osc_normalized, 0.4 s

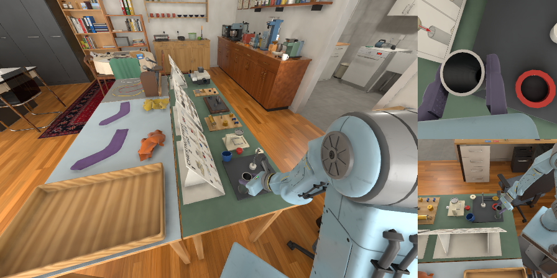R 395 256 900, 27 75 -60, 94 -35 -1, 40. Base. Camera 12 228 1425, 64 39 -67, 52 -86 0

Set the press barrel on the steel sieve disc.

[0.037, 0.010, 0.110, 0.000, 0.000, 0.000, 0.16, 0.000, 0.000, 0.000]
